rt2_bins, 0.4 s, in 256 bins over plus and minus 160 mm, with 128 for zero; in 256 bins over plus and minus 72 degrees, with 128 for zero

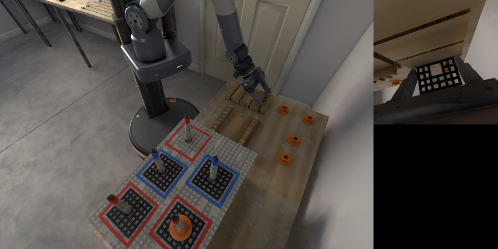R 510 324 53, 64 28 -71, -39 92 1, 78. Base. Camera 850 -227 609, -56 27 -79, 50 86 -6

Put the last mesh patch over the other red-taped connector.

0 128 128 132 128 128 128 89 128 128 128
